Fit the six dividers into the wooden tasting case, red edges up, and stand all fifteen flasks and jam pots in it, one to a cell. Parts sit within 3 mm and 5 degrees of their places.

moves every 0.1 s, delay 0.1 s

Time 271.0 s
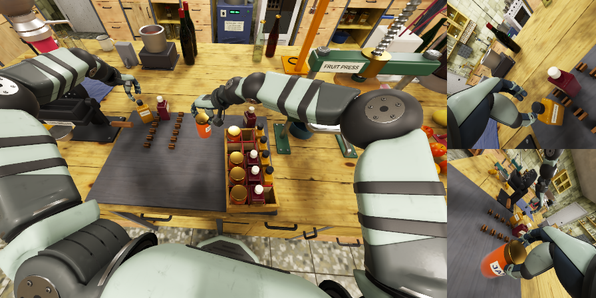C556 R486605356487599509414484549045t513510604i520567605m505567605r491535549e562543291 L405611396501600501493501400036t512485605i520437606m506437606r492466555e407545302 E513556

R546476476499491499500
R546482476499491499500
R543493477499491499500
R536503480499492499500
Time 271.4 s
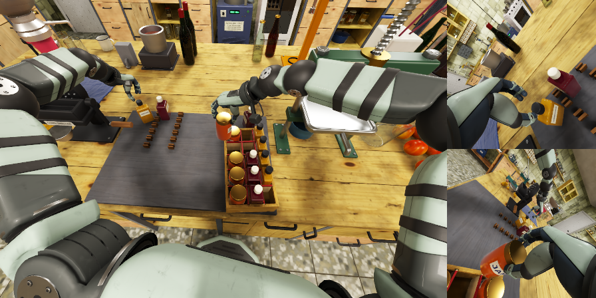C556 R505597346487599506408486537045t513510604i520567605m505567605r491536547e579536282 L405611396501600501493501400036t512485605i520437606m506437606r492466555e406545303 E513556

R523511488
R510514495500498500500
R503510498
hold
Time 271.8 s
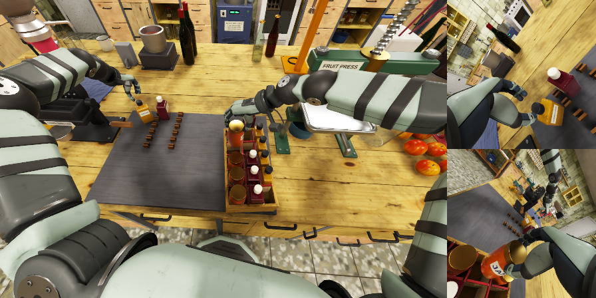C556 R511603343487599505407486533045t513510604i520567605m505567605r491536547e584538281 L405611396501600501493501400036t512485605i520437606m506437606r492466555e406546303 E513556

hold
hold
hold
hold
